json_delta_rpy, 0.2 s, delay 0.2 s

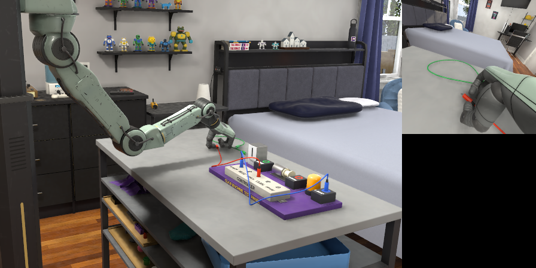R 798 -44 2, 13 35 -93, 94 -34 0, 11, tips 22 35 129, 24 78 131, 8 52 89, -14 48 80. Base. Camera -614 -1278 536, 70 67 -24, 69 -72 2

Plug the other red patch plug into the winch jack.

{"arm": {"position": {"x": 0.4, "y": -0.1, "z": -2.0}, "grip": 0.02, "index": {"index_x": 1.1, "index_y": -4.1, "index_z": 0.1}}}
